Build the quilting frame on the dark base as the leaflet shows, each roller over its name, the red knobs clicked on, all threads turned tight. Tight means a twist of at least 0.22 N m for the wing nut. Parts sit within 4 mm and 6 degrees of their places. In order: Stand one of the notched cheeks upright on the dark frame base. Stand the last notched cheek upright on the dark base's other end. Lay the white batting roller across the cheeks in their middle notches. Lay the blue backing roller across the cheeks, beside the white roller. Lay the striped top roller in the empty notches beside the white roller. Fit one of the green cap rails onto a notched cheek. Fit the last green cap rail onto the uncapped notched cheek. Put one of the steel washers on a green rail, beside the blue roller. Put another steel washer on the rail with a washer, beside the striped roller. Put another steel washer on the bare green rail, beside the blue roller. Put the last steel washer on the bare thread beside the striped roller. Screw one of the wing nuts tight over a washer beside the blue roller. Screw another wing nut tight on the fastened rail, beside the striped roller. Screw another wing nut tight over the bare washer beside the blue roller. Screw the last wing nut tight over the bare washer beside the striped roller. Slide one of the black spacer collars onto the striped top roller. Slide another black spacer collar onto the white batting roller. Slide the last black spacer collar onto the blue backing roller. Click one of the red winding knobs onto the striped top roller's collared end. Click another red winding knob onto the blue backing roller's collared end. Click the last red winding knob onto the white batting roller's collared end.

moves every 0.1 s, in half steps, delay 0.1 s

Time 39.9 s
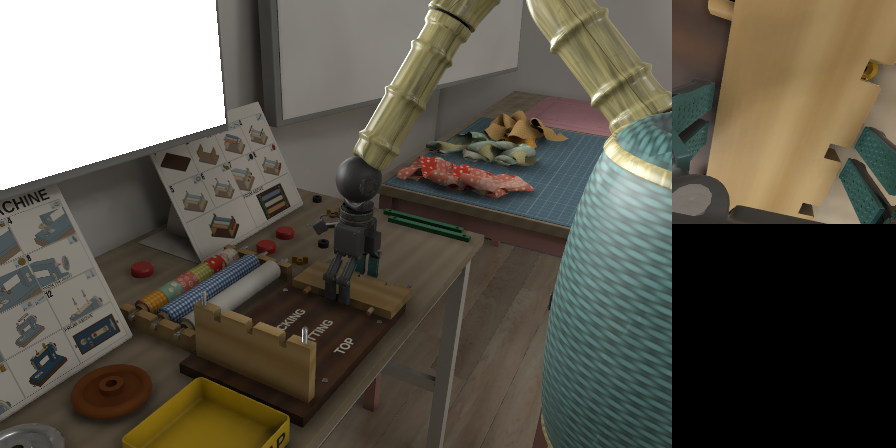C524 R517657519500600500550500586112e579498540

R502466504499500502500
R510468515485498510500e564494549
R516478528472500516481e590514592
R517488538465500521500e603536613
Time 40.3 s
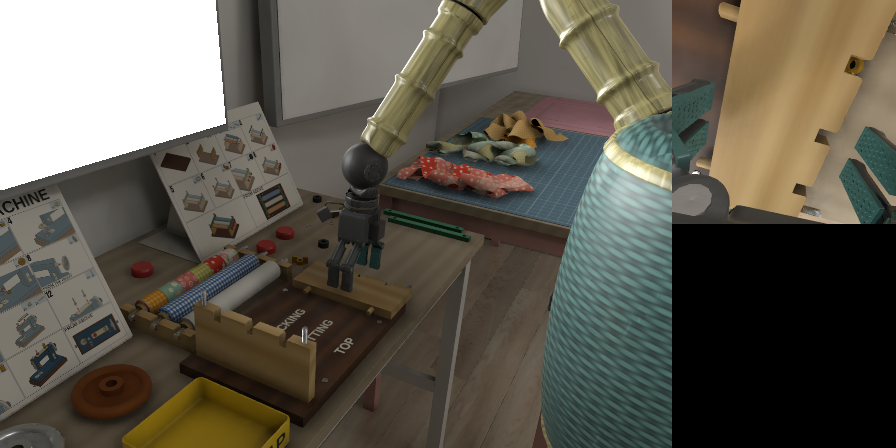C524 R519650522494599489550512586110e592497550

R517494535463500520500e607556618
R515496530463500520477e611572620
R513496529462500522500e612584614
R514496527462500522467e612596602
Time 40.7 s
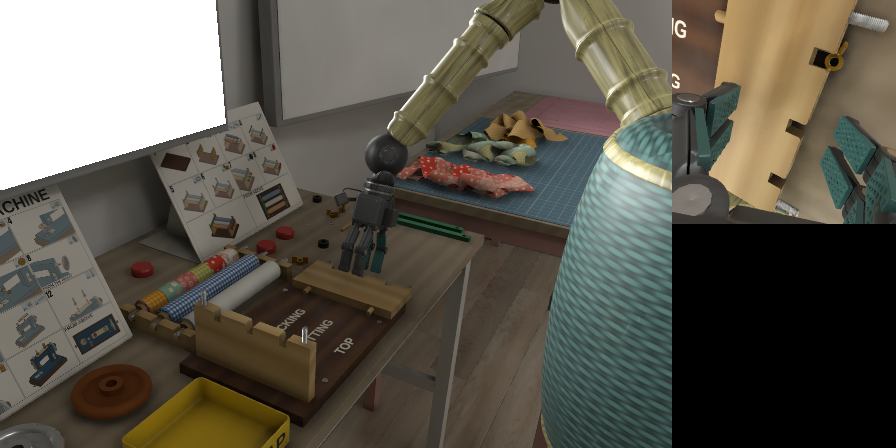C524 R522649529479590462545544578071e616512576

R512496523462500522500e612608593
R510496522461500523500e607614583
R513498521458500524491e600620570
R514498520454500527500e597624559
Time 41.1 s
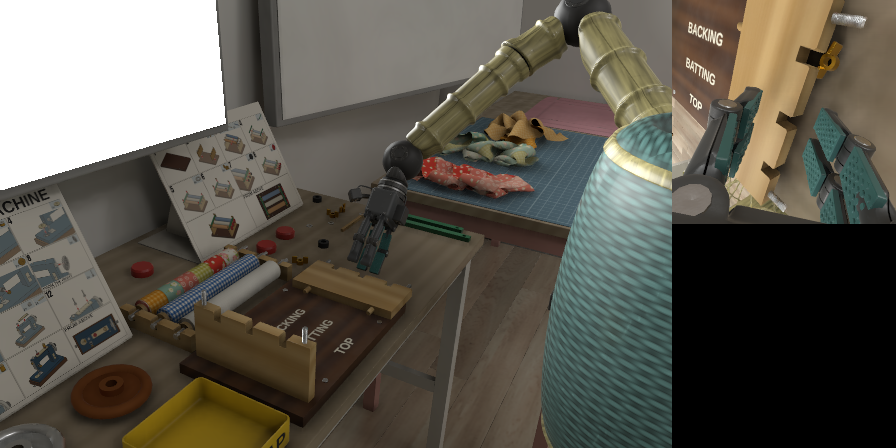C524 R525649534465570438535572560040e639536594

R513496517453500528500e586630548
R511496513454500527500e568620535
R504502505462500522500e540596523
R496512491479500513500
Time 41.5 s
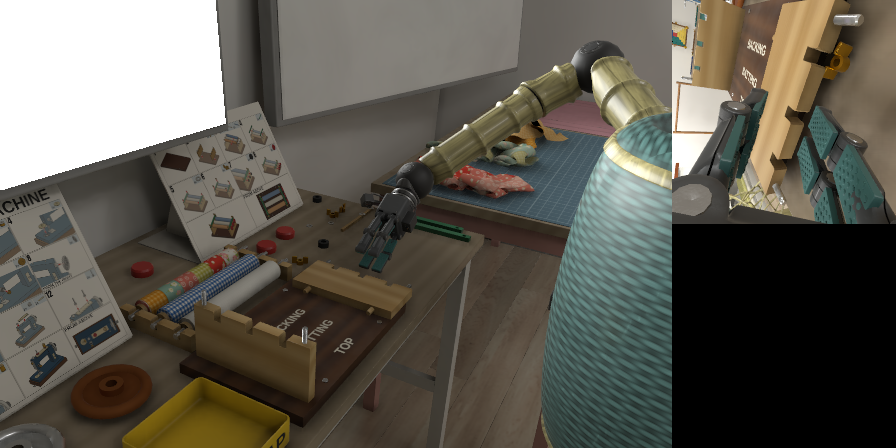C524 R527649538454539420520592533040e653560602

R492518482492500507500
hold
R499502495
hold
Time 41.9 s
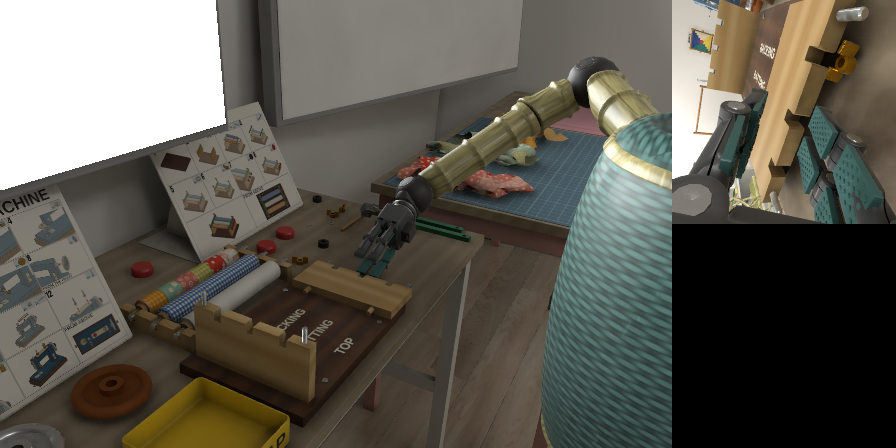C524 R526651536453534419517594530040e652565603

hold
R498500499
hold
R498500499
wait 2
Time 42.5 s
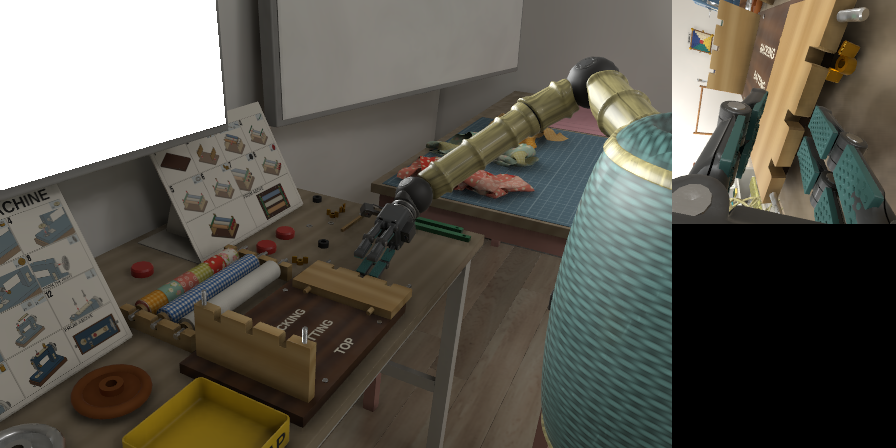C524 R526651535453534419517594530040e652565603

R494510490
R489518480
R487518479
R491510481
